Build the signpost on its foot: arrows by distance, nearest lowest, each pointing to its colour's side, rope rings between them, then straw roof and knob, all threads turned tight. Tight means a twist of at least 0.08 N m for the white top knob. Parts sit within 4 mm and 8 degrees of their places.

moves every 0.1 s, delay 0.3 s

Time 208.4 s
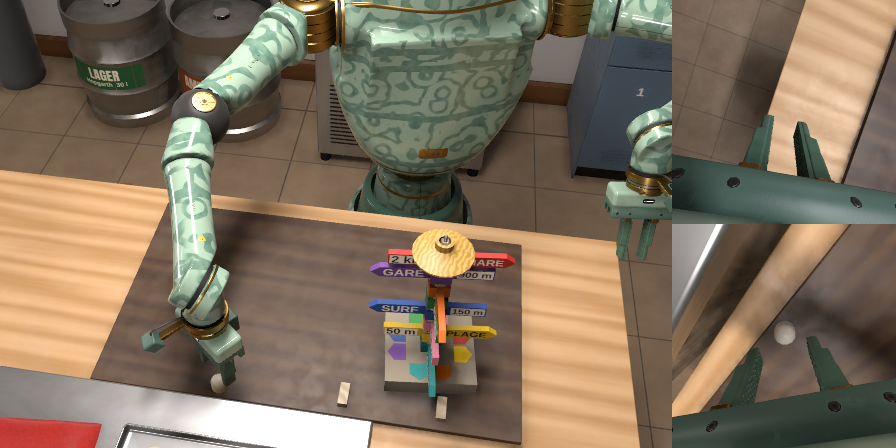C548 R454766406501600500434500575050e448692477 L627749451498593465400500506024e681685520

R501505500
R501512500
R501518500
R501520500
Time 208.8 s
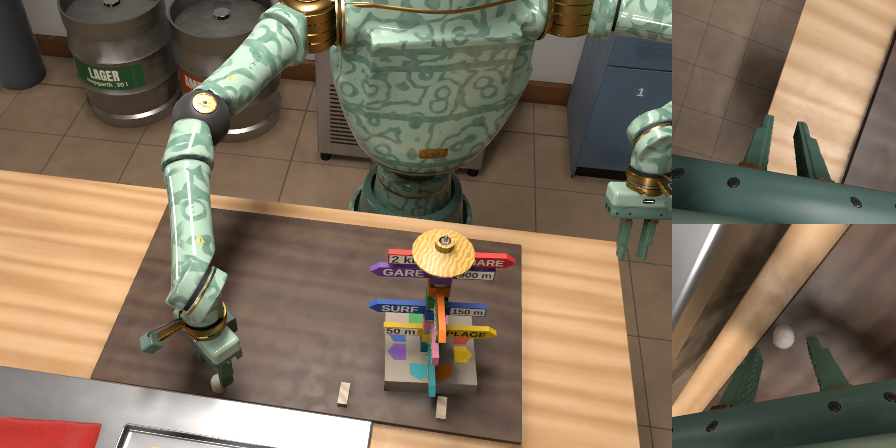C548 R453766406501600500434501575050e448692477 L627749451498593465400500506024e681685520

R500517501
R500512501
R500505500
hold
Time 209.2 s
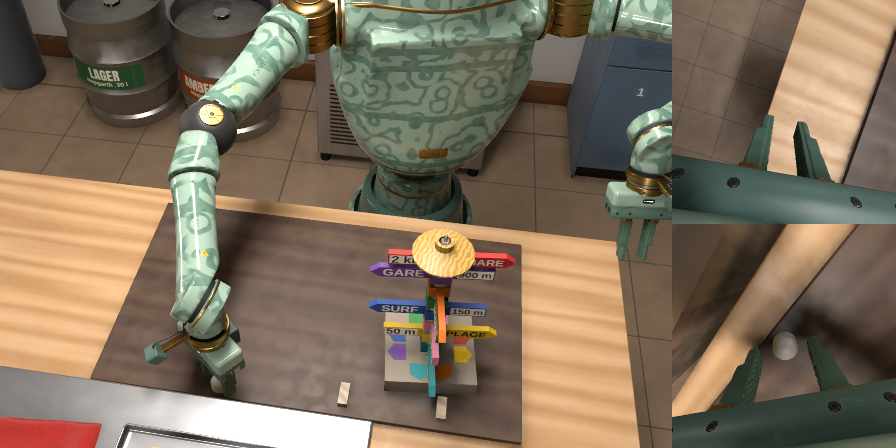C548 R454774406501600500434500575050e450697476 L627749451498593465400500506024e681685520

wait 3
R500499501500500500472
hold
hold
R500500500
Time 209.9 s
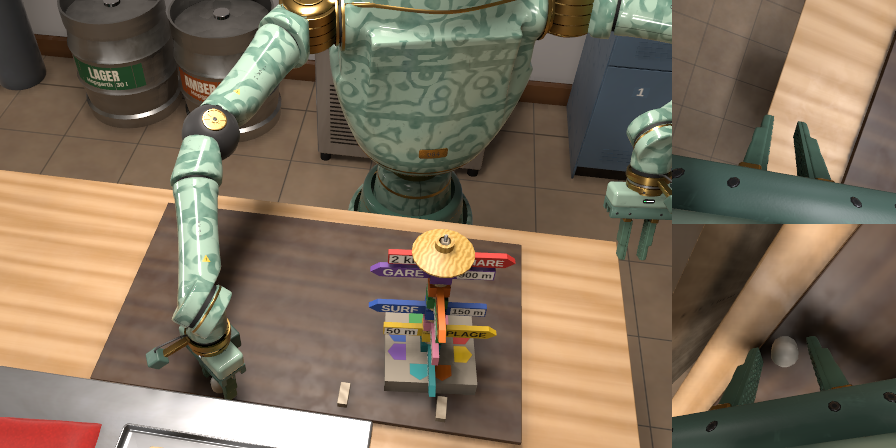C548 R454777406501600500434501575050e451698476 L627749451498593465400500506024e681685520

R500496500
R500489500
R502477501
R508464502
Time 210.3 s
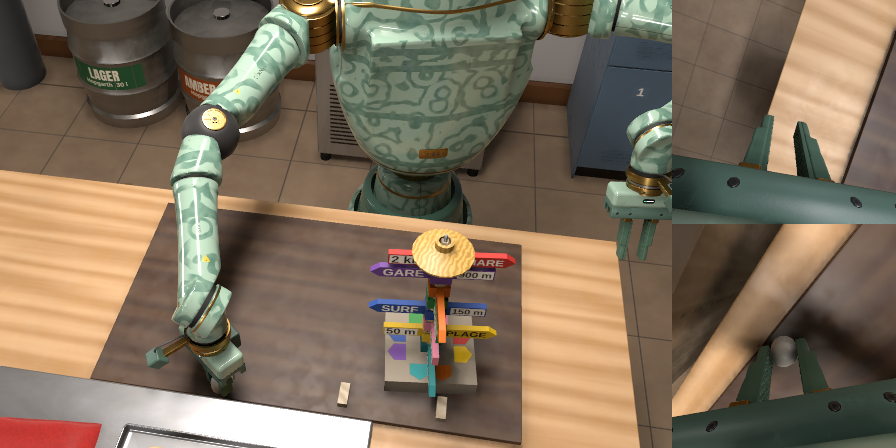C548 R454776406501600500434500575027e451698476 L627749451498593465400500506024e681685520

R517456504500499500500
R530454507
R538454508501499499500
R541454508501498499500
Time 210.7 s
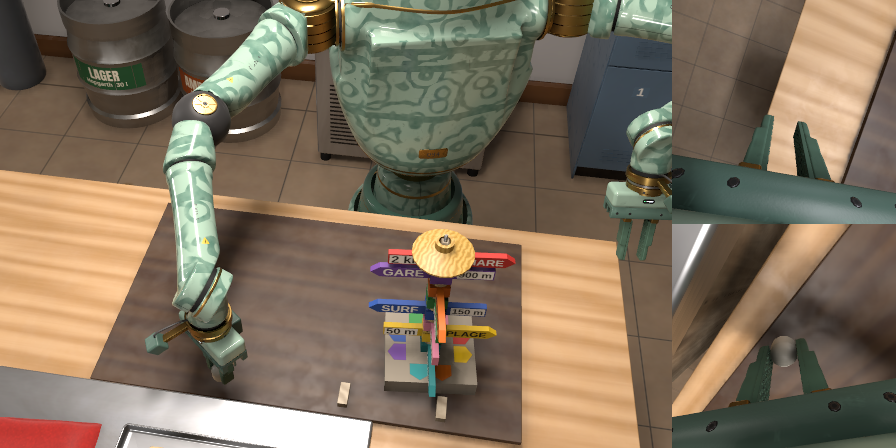C548 R458762407500600499433501574027e447689477 L627749451498593464400500506024e681685520

R542455508
R542455509500498500500
R542456509500498500500
R544456509501498500500
